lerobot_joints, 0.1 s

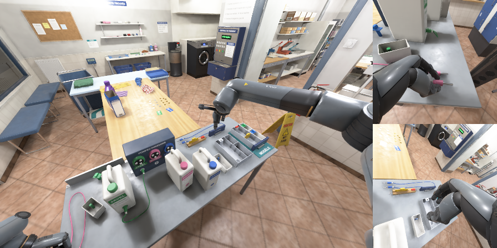R joints 88 57 -83 86 -114 67 -112, 656 -131 1268, 0 -1 -100, 97 -23 0, 34, tips 17 22 124, 26 72 124, 6 72 124, -13 40 67. L joints -13 70 -30 59 134 -71 -76, 154 520 917, -50 -40 -77, -78 58 21, 2, tips 16 -32 124, 24 -58 125, 6 -44 66, -13 -41 59. Torso joints 922. Base. Camera 135 4 1688, 77 3 -63, 4 -100 0
{"right_j1.pos": 88.1, "right_j2.pos": 57.3, "right_j3.pos": -82.6, "right_j4.pos": 85.7, "right_j5.pos": -114.0, "right_j6.pos": 67.0, "right_j7.pos": -112.4, "right_grip.pos": 35, "right_thumb_x.pos": 16.6, "right_thumb_y.pos": 21.7, "right_thumb_z.pos": 123.9, "right_index_x.pos": 25.9, "right_index_y.pos": 72.4, "right_index_z.pos": 124.2, "right_middle_x.pos": 5.6, "right_middle_y.pos": 72.0, "right_middle_z.pos": 124.3, "right_ring_x.pos": -13.1, "right_ring_y.pos": 40.3, "right_ring_z.pos": 66.9, "left_j1.pos": -13.3, "left_j2.pos": 69.8, "left_j3.pos": -30.3, "left_j4.pos": 58.7, "left_j5.pos": 133.6, "left_j6.pos": -71.1, "left_j7.pos": -76.1, "left_grip.pos": 2, "left_thumb_x.pos": 15.5, "left_thumb_y.pos": -32.4, "left_thumb_z.pos": 123.6, "left_index_x.pos": 24.5, "left_index_y.pos": -58.3, "left_index_z.pos": 125.3, "left_middle_x.pos": 5.6, "left_middle_y.pos": -44.1, "left_middle_z.pos": 66.0, "left_ring_x.pos": -13.3, "left_ring_y.pos": -41.0, "left_ring_z.pos": 59.0, "t1.pos": 922.2, "forward.pos": 0.0, "left.pos": 0.0, "turn_left.pos": 0.0}

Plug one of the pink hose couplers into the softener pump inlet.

{"right_j1.pos": 88.1, "right_j2.pos": 57.3, "right_j3.pos": -82.6, "right_j4.pos": 85.7, "right_j5.pos": -114.0, "right_j6.pos": 67.0, "right_j7.pos": -112.3, "right_grip.pos": 35, "right_thumb_x.pos": 16.5, "right_thumb_y.pos": 20.9, "right_thumb_z.pos": 123.2, "right_index_x.pos": 26.0, "right_index_y.pos": 72.7, "right_index_z.pos": 124.0, "right_middle_x.pos": 5.6, "right_middle_y.pos": 71.9, "right_middle_z.pos": 124.4, "right_ring_x.pos": -13.2, "right_ring_y.pos": 40.0, "right_ring_z.pos": 66.2, "left_j1.pos": -15.1, "left_j2.pos": 72.0, "left_j3.pos": -29.3, "left_j4.pos": 61.5, "left_j5.pos": 134.9, "left_j6.pos": -70.8, "left_j7.pos": -75.4, "left_grip.pos": 0, "left_thumb_x.pos": 17.5, "left_thumb_y.pos": -38.5, "left_thumb_z.pos": 122.6, "left_index_x.pos": 24.5, "left_index_y.pos": -51.6, "left_index_z.pos": 123.2, "left_middle_x.pos": 5.6, "left_middle_y.pos": -44.0, "left_middle_z.pos": 65.7, "left_ring_x.pos": -13.2, "left_ring_y.pos": -41.4, "left_ring_z.pos": 58.9, "t1.pos": 922.2, "forward.pos": 0.0, "left.pos": 0.0, "turn_left.pos": 0.0}
